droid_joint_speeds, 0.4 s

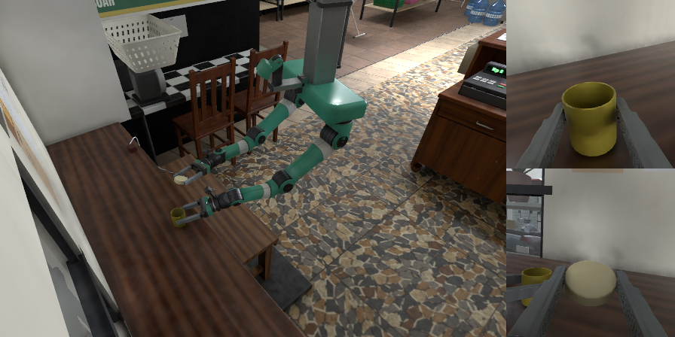R joints -20 56 38 98 -14 84, 680 104 104, 83 55 10, 55 -84 0, 56. L joints 8 50 52 26 -24 154, 725 255 42, 98 -5 -17, -5 -100 0, 55. Torso joints 16. Base. Camera 693 1126 990, -24 -72 -65, -94 33 -1

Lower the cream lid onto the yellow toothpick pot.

[0.00, 0.01, -0.02, 0.03, 0.00, -0.04, 0.36, -0.03, -0.29, 0.55, -0.21, -0.23, 0.23, 0.39, 0.000, 0.000, 0.000, 0.000]
